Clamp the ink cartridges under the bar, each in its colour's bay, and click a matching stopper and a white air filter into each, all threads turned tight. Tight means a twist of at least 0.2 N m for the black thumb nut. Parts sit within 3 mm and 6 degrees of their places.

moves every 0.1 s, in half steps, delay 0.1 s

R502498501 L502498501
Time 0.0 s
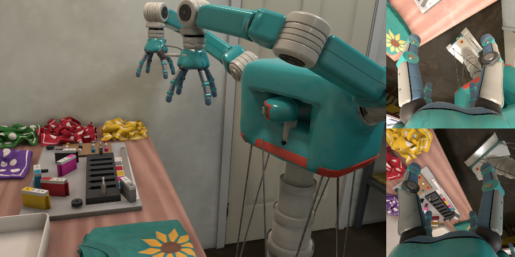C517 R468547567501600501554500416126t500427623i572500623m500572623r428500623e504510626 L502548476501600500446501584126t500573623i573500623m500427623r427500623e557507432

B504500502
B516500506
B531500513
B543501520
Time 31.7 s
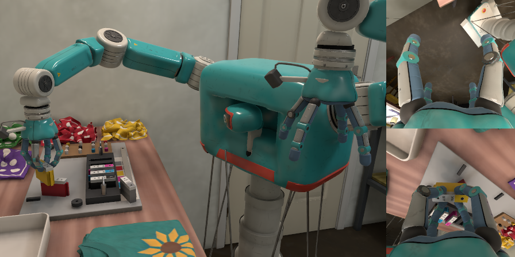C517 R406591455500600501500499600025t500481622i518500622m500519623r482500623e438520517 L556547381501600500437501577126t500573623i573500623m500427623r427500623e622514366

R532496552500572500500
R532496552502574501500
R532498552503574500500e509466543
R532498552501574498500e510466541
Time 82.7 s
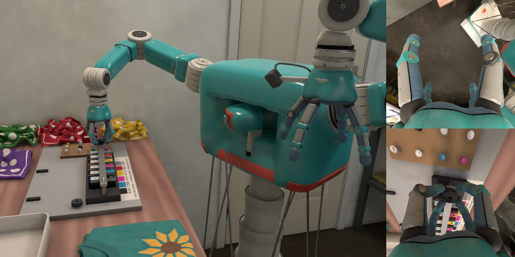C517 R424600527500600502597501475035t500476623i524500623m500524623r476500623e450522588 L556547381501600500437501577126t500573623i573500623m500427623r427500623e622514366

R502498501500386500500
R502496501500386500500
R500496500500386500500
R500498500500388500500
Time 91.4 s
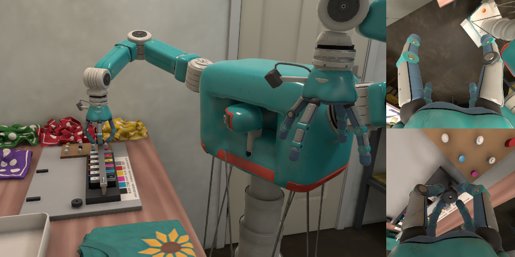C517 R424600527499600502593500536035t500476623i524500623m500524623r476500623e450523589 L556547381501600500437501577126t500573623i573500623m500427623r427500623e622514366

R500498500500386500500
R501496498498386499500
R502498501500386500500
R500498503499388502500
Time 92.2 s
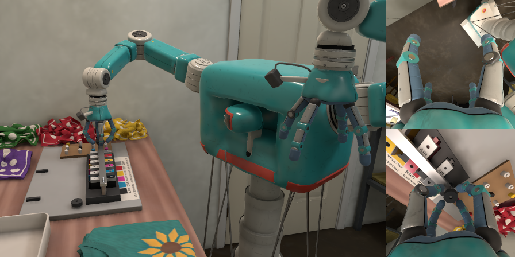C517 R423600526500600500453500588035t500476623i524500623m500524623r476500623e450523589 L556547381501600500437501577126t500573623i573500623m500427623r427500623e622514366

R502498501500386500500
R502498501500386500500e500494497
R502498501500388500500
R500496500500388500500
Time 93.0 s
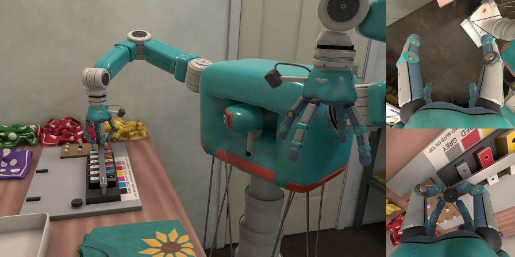C517 R424600527501600502417502444035t500476623i524500623m500524623r476500623e450523588 L556547381501600500437501577126t500573623i573500623m500427623r427500623e622514366

R500498500500434500500
R502498501500474500500
hold
hold
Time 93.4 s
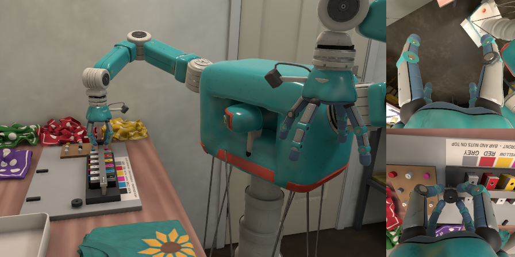C517 R424600527501600502456502410035t500476623i524500623m500524623r476500623e450523588 L556547381501600500437501577126t500573623i573500623m500427623r427500623e622514366

R500496500500504500500t500505500i496500500m500496500r503500500
R500496500500508500500r504500500
Rt500506500i495500500m500496500
Rt500505500i495500500m500495500r504500500
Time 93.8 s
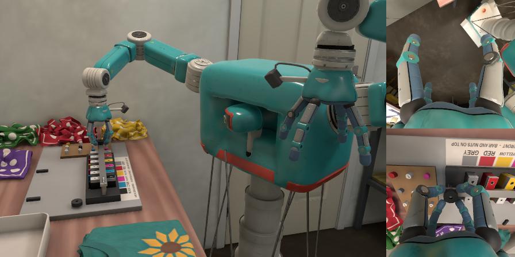C517 R424600527501600502453502412030t500479623i522500623m500522623r477500623e450523588 L556547381501600500437501577126t500573623i573500623m500427623r427500623e622514366

Ri495500500r504500500
Rt500500499i499500500m500501500r504500500
Rt500505497i494500497m500494497r505500498
Rt500512494i485500492m500484492r513500493
R500498500500508500500t500514494i482500491m500481491r516500492
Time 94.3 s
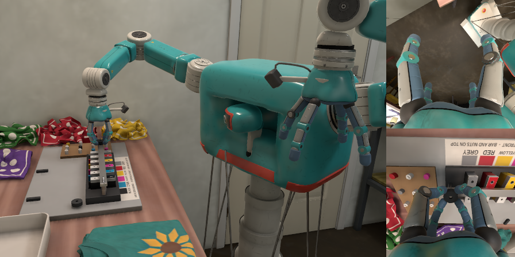C517 R424600527501600502453502412024t500482623i519500623m500520623r481500623e450523588 L556547381501600500437501577126t500573623i573500623m500427623r427500623e622514366

R500498500500548503500
R500496500500590503500m500483492
R499496502500608500500m500484492e502494501
R499498502498614499500
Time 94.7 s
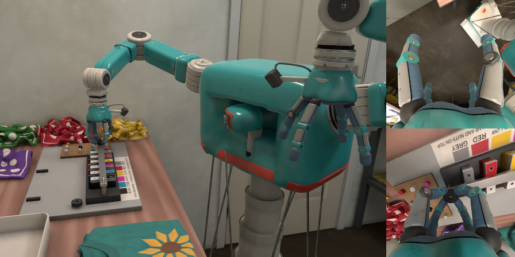C517 R424600526500600502420501440022t500483623i517500623m500518622r482500622e450523588 L556547381501600500437501577126t500573623i573500623m500427623r427500623e622514366

R499498502499616502500t500513493i482500491m500482491r516500492
R499496502499614502500t500515492i480500489m500480490r518500490
R499496502500614500500t500516491i478500488m500478488r520500489
R499498502500616500500t500517491i477500487m500477487r521500488
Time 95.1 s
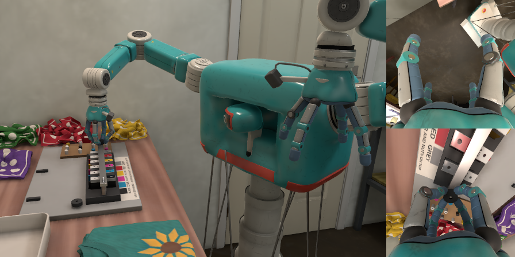C517 R424600526500600501402500521022t500483623i517500623m500518622r482500622e450523588 L556547381501600500437501577126t500573623i573500623m500427623r427500623e622514366

R500498500500614500500
R502496501500612500500
R502496501500614500500t500514493i481500490m500481490r518500491e501494498
R502498501499614502500t500512494i484500492m500484492r514500493
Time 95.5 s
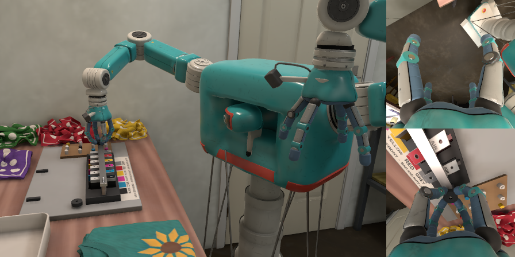C517 R423600526500600501450500587021t500483623i517500622m500518622r482500622e450523589 L556547381501600500437501577126t500573623i573500623m500427623r427500623e622514366

R502496501499614502500
R502498501500616500500
R502498501500614500500
R502498501500614500500
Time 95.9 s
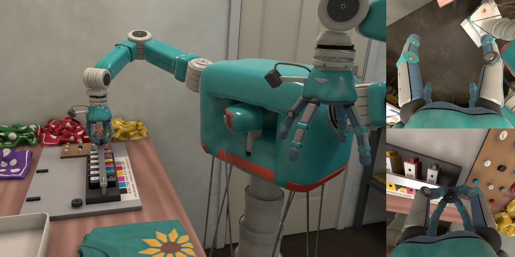C517 R423600526499600501533500595022t500483623i517500623m500518622r482500622e450522589 L556547381501600500437501577126t500573623i573500623m500427623r427500623e622514366

R502498501498614499500
R502498501498614499500
R502498501500614500500e500494497
R502498501500614500500
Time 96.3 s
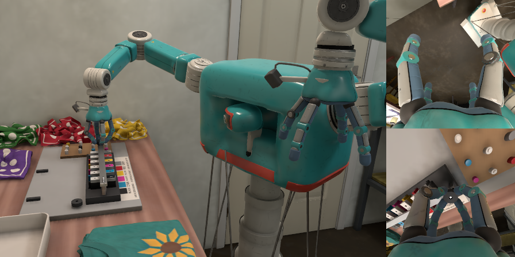C517 R423600527499600501592501539022t500483623i517500623m500518622r482500622e450523589 L556547381501600500437501577126t500573623i573500623m500427623r427500623e622514366

R501498498500614500500t500513494i483500491m500483492r516500492
R502498501500616500500t500512494m500484492r515500492
R500498500500614500500t500513494m500483492r516500492
R500498500500614500500t500512494m500484492r515500492
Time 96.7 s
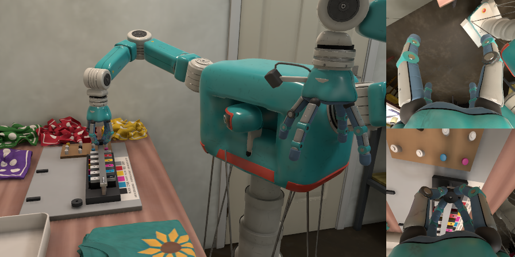C517 R423600527499600502590502457022t500483623i517500623m500518622r482500622e450522588 L556547381501600500437501577126t500573623i573500623m500427623r427500623e622514366

R500498500500614500500
R500498500499614502500
R500498500499616502500i484500492r515500493
R500496500500608500500t500514493i481500490m501482491r517500491e500494497
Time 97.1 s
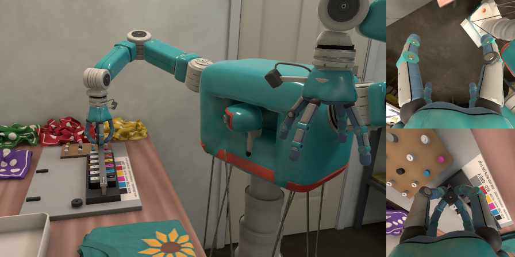C517 R424600527499600503527503404022t500483623i517500623m500518622r482500622e450523588 L556547381501600500437501577126t500573623i573500623m500427623r427500623e622514366

R500496500498566499500t500512494i484500491m501484492r515500493
hold
R500498500499504502500t500513494i482500491m501483492r516500492
Rt500512494i484500491m501484492r515500492
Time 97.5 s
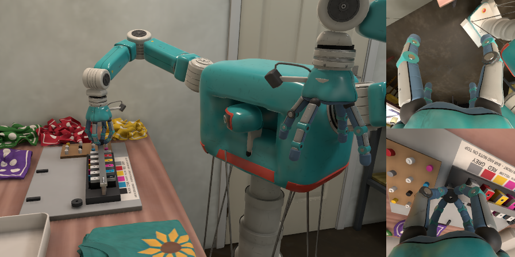C517 R424600527500600502487502401022t500483623i517500622m500518622r482500622e450522588 L556547381501600500437501577126t500573623i573500623m500427623r427500623e622514366

Rt500513494i483499491m501483492r516499492
Rt500511495i486500493m501486494r513500494
R500496500500496500500t500504498i495500498m500495498r505500498
R500496500500492500500t500499500i501500500m500501500r499500500
R500498500500492500500t500498500i502500500m500502500r498500500
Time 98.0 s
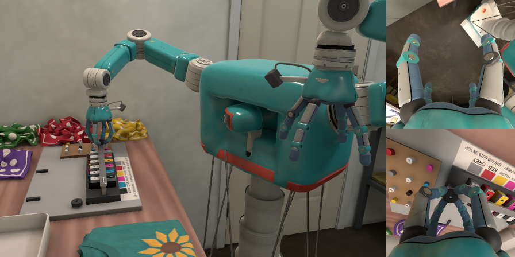C517 R424600527500600502489502401023t500482623i518500623m500519623r481500622e450522588 L556547381501600500437501577126t500573623i573500623m500427623r427500623e622514366

R500498500500486500500t500497500i503500500m500503500r497500500
R500498500500448500500t500496500i503500500m500504500r496500500
R502498501500410500500t500495499i504500500m500504500r495500500
R502498501500392500500r497500500
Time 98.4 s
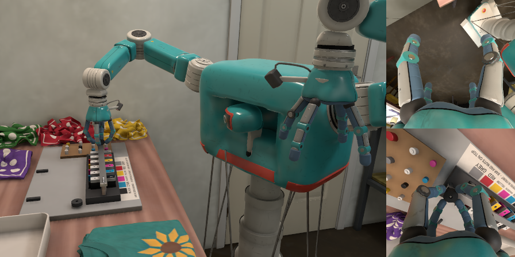C517 R423600526500600502516502401031t500478623i522500623m500522623r478500623e450522588 L556547381501600500437501577126t500573623i573500623m500427623r427500623e622514366

R502498501500388500500t500498500
R502498501500388500500
R500498500500388500500
R502498501500388500500e501496498
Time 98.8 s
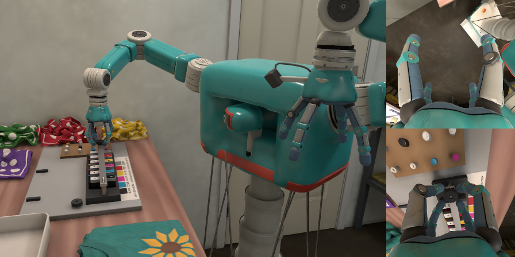C517 R423600526499600502583502445036t500475623i524500623m500524623r476500623e450523588 L556547381501600500437501577126t500573623i573500623m500427623r427500623e622514366

R500498500500388500500
R500496500500388500500r500500501
R502498501502386501500
R502498501499386502500
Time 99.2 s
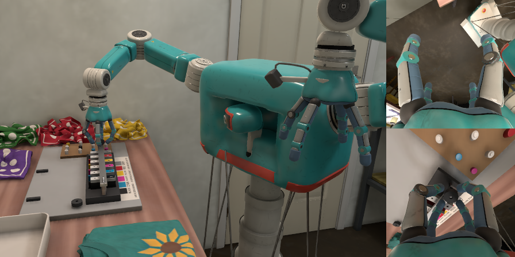C517 R423600526499600501597500525036t500475623i524500623m500525623r475500623e450522588 L556547381501600500437501577126t500573623i573500623m500427623r427500623e622514366

R502498501500388500500
R502496501500390500500
R500496500500390500500
R500498500500388500500e500494497
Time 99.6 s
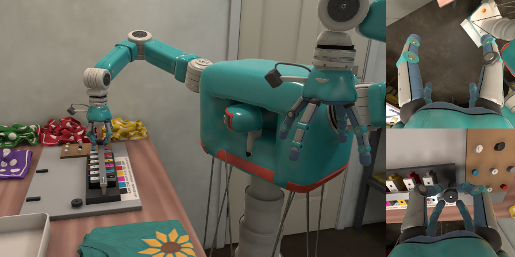C517 R424600526499600501547500588036t500475623i524500623m500525623r475500624e450523589 L556547381501600500437501577126t500573623i573500623m500427623r427500623e622514366

R500498500500388500500
R500496500499388502500
R502498501500388500500
R502498501500388500500
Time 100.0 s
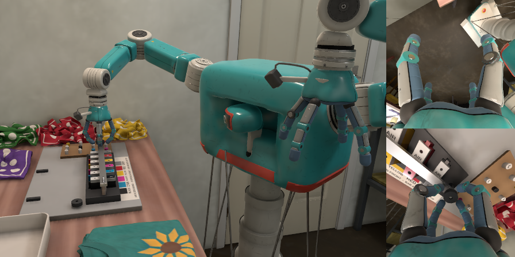C517 R423600526500600500466500594036t500475623i524500623m500525623r475500624e450522588 L556547381501600500437501577126t500573623i573500623m500427623r427500623e622514366

R502498501500388500500
R500498503500386500500
R500498503502396501500
R502498501500434500500
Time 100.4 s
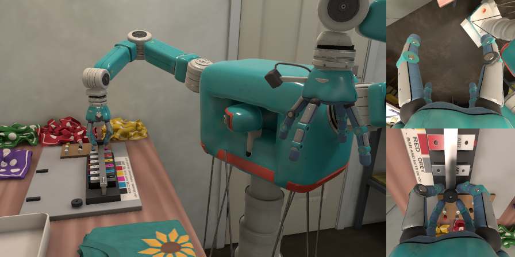C517 R423600527501600501408500539036t500475623i524500623m500525623r475500624e450523589 L556547381501600500437501577126t500573623i573500623m500427623r427500623e622514366

R501496498500476500500
hold
hold
R502498501500504500500t500504500i496500500m500496500r505500500
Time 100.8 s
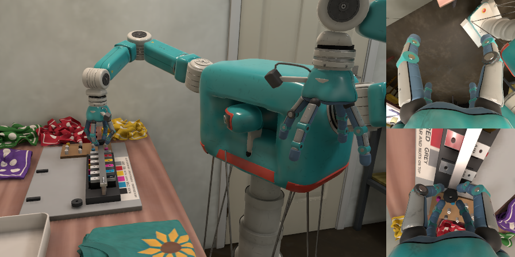C517 R423600526500600501402500520036t500475623i524500623m500525623r475500624e450523588 L556547381501600500437501577126t500573623i573500623m500427623r427500623e622514366

R502498501500506500500t500505500i495500500r506500500
R502498501500506500500t500505500m500496500r506500500
Rt500505500i495500500m500495500r506500499
R500498500t500505500i495500500m500495500r506500499
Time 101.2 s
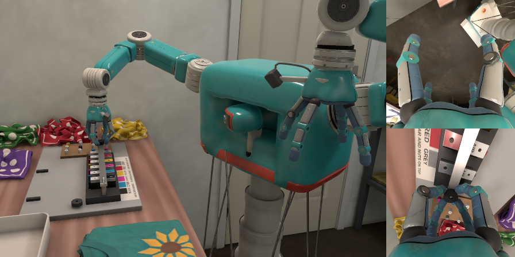C517 R424600526501600501403500524027t500480623i520500623m500521623r481500624e450523588 L556547381501600500437501577126t500573623i573500623m500427623r427500623e622514366

Rt500505500i497500500m500495500r501500499
Rt500504498i494500498m500495498r507500497
Rt500510494i485500492m500486492r517500491
R499498502500508500500t500515491i479500487m500479487r523500487
R500498500500546500500i480500488m500480489r522500488
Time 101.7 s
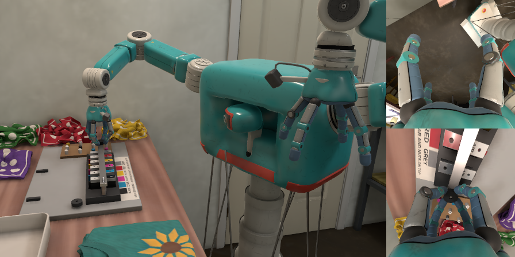C517 R424600526501600501403500524022t500483623i518500623m500518623r482500623e450523588 L556547381501600500437501577126t500573623i573500623m500427623r427500623e622514366

R500496500499588502500t500511494i484500492m500485492r518500491
R500496500499608502500e502494501
R500496500498612499500
R500496500498614499500
